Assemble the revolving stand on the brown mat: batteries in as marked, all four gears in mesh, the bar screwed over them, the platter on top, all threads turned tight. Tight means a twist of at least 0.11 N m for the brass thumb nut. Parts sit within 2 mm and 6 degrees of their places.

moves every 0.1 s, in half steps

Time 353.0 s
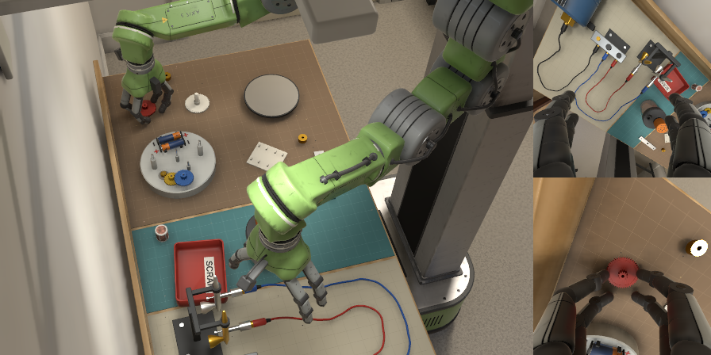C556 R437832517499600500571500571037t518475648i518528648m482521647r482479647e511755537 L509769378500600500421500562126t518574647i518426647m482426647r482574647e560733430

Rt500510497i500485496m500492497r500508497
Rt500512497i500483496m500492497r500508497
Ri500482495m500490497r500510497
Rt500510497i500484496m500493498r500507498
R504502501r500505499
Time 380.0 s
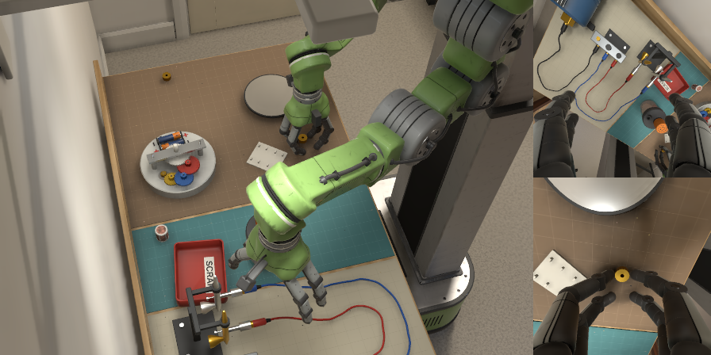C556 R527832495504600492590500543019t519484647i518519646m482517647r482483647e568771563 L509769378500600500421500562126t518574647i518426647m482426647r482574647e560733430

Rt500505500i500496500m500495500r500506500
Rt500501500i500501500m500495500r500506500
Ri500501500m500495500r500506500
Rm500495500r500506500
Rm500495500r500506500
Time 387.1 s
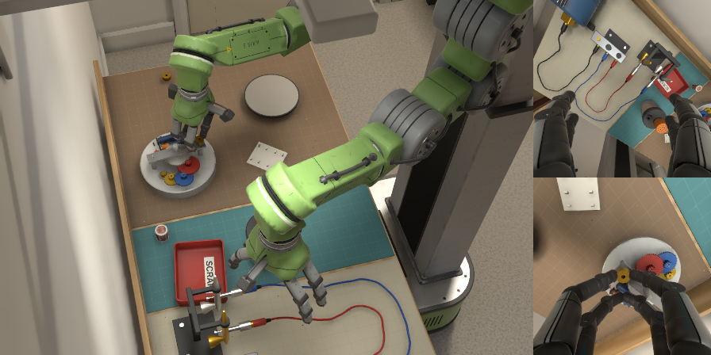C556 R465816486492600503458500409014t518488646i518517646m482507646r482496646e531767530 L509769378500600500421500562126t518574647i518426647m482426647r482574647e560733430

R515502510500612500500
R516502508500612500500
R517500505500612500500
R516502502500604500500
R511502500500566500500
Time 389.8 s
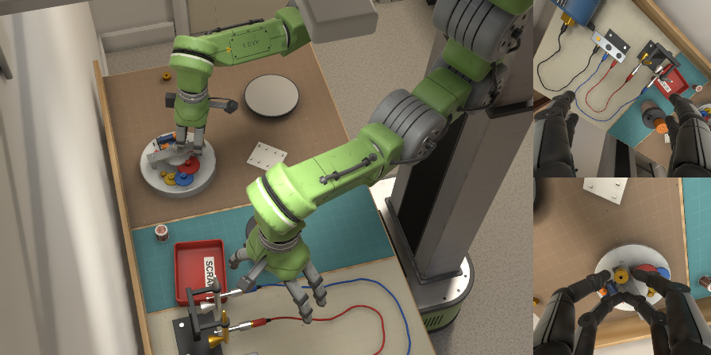C556 R465816484491600500505500400030t518477646i518523646m482507646r482496646e531767530 L509769378500600500421500562126t518574647i518426647m482426647r482574647e560733430

R505500487500388500500
R509498488498386499500
R510498491498386499500
R512498492500388500500
R513498494499386502500
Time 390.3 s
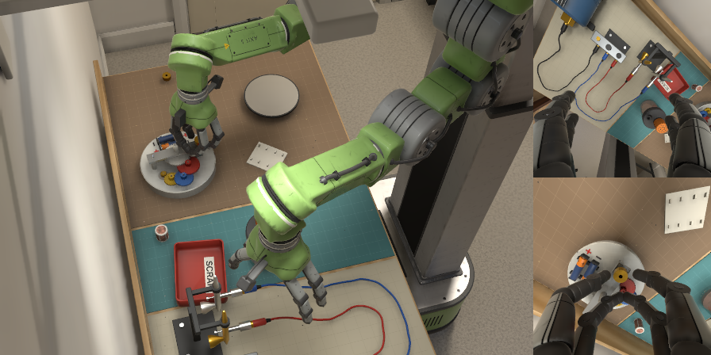C556 R467816480497600492590500455030t518477646i518523646m482507646r482496646e531765530 L509769378500600500421500562126t518574647i518426647m482426647r482574647e560733430

R516498498499386502500
R516498502500388500500
R517498505500386500500
R516498508498386499500
R513498510498388499500
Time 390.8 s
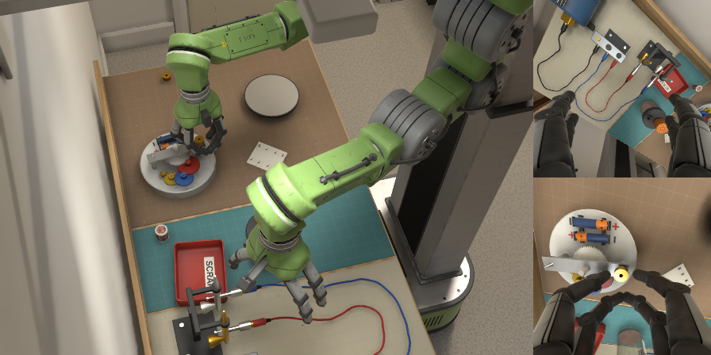C556 R471815481505600493582500557030t518477646i518523646m482507646r482496646e531762530 L509769378500600500421500562126t518574647i518426647m482426647r482574647e560733430

R512498513500388500500
R509498516499386502500
R506498517499386502500
R504498517500386500500
R502498518500388500500
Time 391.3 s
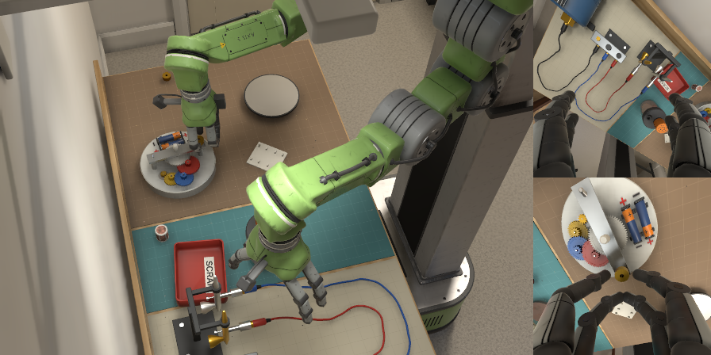C556 R473815485509600501491500600030t518477646i518523646m482507646r482496646e530758530 L509769378500600500421500562126t518574647i518426647m482426647r482574647e560733430

R498498516500388500500
R493498517500386500500
R492498514500386500500
R491498512500394500500
R495498509500434500500
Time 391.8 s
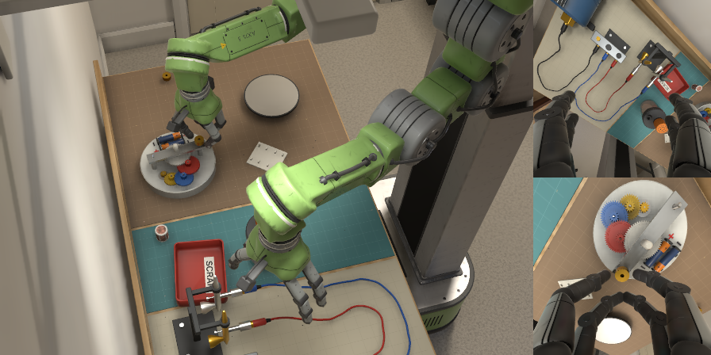C556 R471815488505600508414500552030t518477646i518523646m482507646r482496646e530753529 L509769378500600500421500562126t518574647i518426647m482426647r482574647e560733430

R499500504500476500500
R501500503
hold
Rt500502501i500497500m500499501r500500501
Rt500504501i500495500m500498501r500499501
Rt500504500m500498500
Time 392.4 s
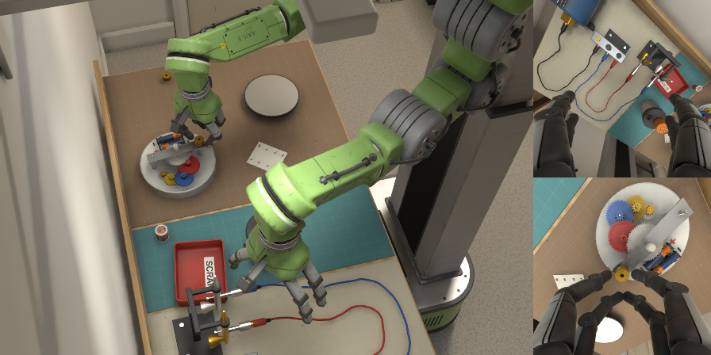C556 R471815488504600508409500542026t518479647i518521647m482508647r482494647e530753529 L509769378500600500421500562126t518574647i518426647m482426647r482574647e560733430

Rt500506500i500495500
Rt500506500i500495500
Rt500505500i500495500
Ri500500499
Rt500505498i500493498m500492497r500509496
Rt500510496i500486494m500485493r500516492
Rt500513494i500481492m500480490r500521489
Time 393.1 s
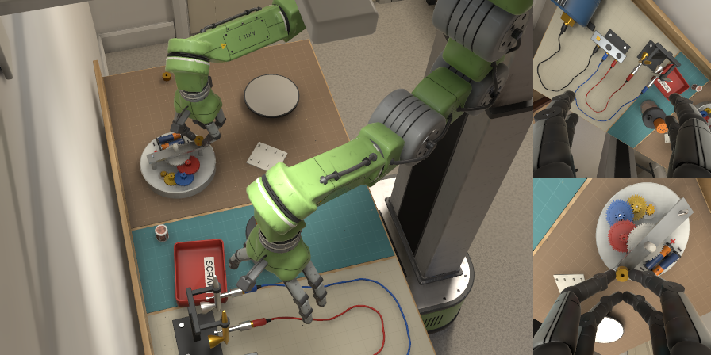C556 R471815488504600508409500542015t518485647i518516646m482506647r482495647e530753529 L509769378500600500421500562126t518574647i518426647m482426647r482574647e560733430

R502498501498508499500
R505498498499548502500i500482493
R511498494499590502500
R511498489500608500500
R509498488500612500500
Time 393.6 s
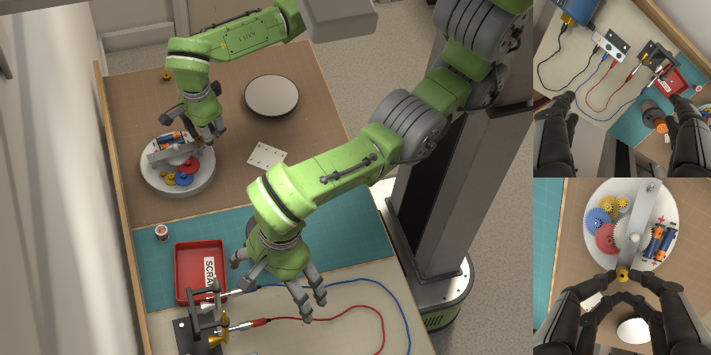C556 R472815487507600505437500578014t518486646i518515646m482506647r482495647e530755529 L509769378500600500421500562126t518574647i518426647m482426647r482574647e560733430

R505498487500614500500
R503498486498614499500
R499498487498614499500
R496498488500614500500
R494498489500614500500
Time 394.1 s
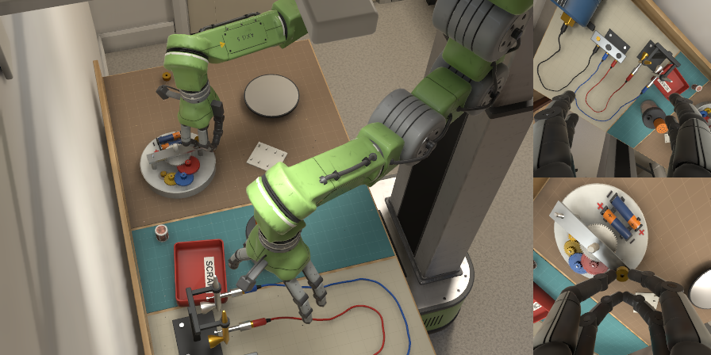C556 R472815482508600496547500588014t518486646i518515646m482506647r482495647e530760530 L509769378500600500421500562126t518574647i518426647m482426647r482574647e560733430

R491498490500614500500
R488498493500614500500
R487498495500612500500
R486498499500614500500
R486498503500614500500
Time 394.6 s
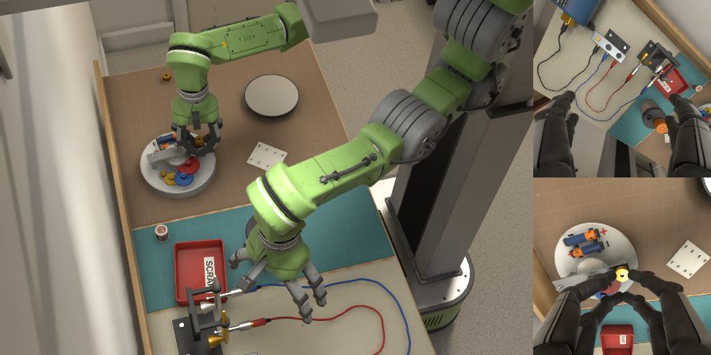C556 R469815480500600491600500502014t518486646i518515646m482506647r482495647e531764530 L509769378500600500421500562126t518574647i518426647m482426647r482574647e560733430

R487498506500614500500
R486498508500614500500
R489498511500614500500
R492498514500614500500
R494498515500614500500
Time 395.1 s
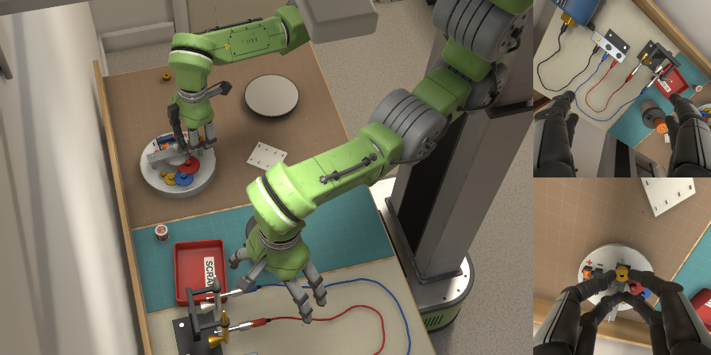C556 R465815482492600495550500413014t518486646i518515646m482506647r482495647e531767530 L509769378500600500421500562126t518574647i518426647m482426647r482574647e560733430

R498498516500614500500
R502498518500614500500
R504498517500612500500
R507498516500614500500
R509498514500614500500
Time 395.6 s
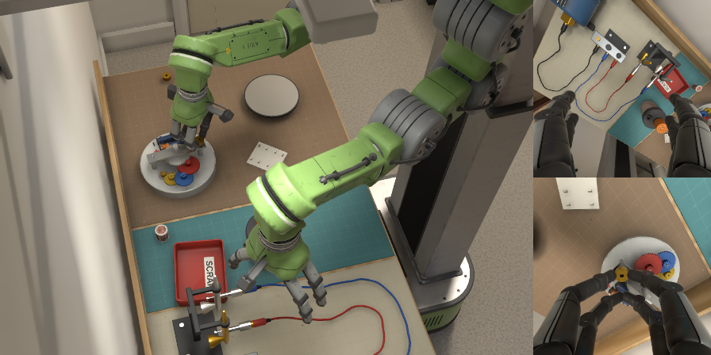C556 R465815486492600504449500414014t518485646i518515646m482506647r482495647e531768529 L509769378500600500421500562126t518574647i518426647m482426647r482574647e560733430

R512498513498614499500
R515498510498614499500
R517498507501612498500
R516498504501604498500
R510498502500566500500
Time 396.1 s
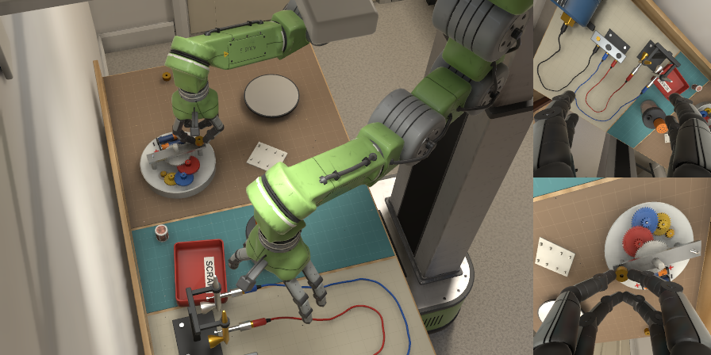C556 R469815489500600509400500501014t518485646i518515646m482506647r482495647e529768528 L509769378500600500421500562126t518574647i518426647m482426647r482574647e560733430

R506498502500524500500
hold
hold
Rt500495500i500503500
Rt500496499
